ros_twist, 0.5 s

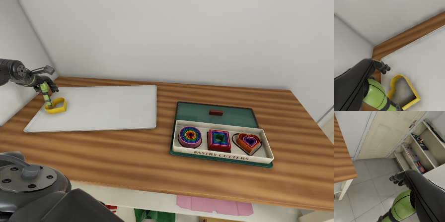R 328 -482 271, 1 0 -100, 87 -49 1, 96, tips 15 -12 123, 21 106 124, 4 106 125, -13 107 122, -28 104 102. L 314 786 72, -1 0 -100, -69 -72 0, 93, tips 15 7 124, 23 -101 126, 6 -100 125, -10 -40 66, -22 -40 60. Base. Head 30 44. Camera 90 42 522, 62 36 -69, 50 -87 0

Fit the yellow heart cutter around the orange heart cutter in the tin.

right_twist: {linear: {x: 0.000, y: 0.000, z: 0.000}, angular: {x: 0.00, y: 0.00, z: 0.00}}
right_gripper: {position: 0.096}
right_thumb: {thumb_x: 0.000, thumb_y: 0.000, thumb_z: 0.000}
right_index: {index_x: 0.000, index_y: 0.000, index_z: 0.000}
right_middle: {middle_x: 0.000, middle_y: 0.000, middle_z: 0.000}
right_ring: {ring_x: 0.000, ring_y: 0.000, ring_z: 0.000}
right_little: {little_x: 0.000, little_y: 0.000, little_z: 0.000}
left_twist: {linear: {x: 0.008, y: -0.014, z: -0.023}, angular: {x: 0.00, y: -0.02, z: 0.10}}
left_gripper: {position: 0.092}
left_thumb: {thumb_x: 0.000, thumb_y: 0.000, thumb_z: 0.000}
left_index: {index_x: 0.000, index_y: 0.000, index_z: 0.000}
left_middle: {middle_x: 0.000, middle_y: 0.000, middle_z: 0.000}
left_ring: {ring_x: 0.000, ring_y: 0.000, ring_z: 0.000}
left_little: {little_x: 0.000, little_y: 0.000, little_z: 0.000}
cmd_vel: {linear: {x: 0.000, y: 0.000}, angular: {z: 0.000}}
head: {pan: 0.00, tilt: 0.00}
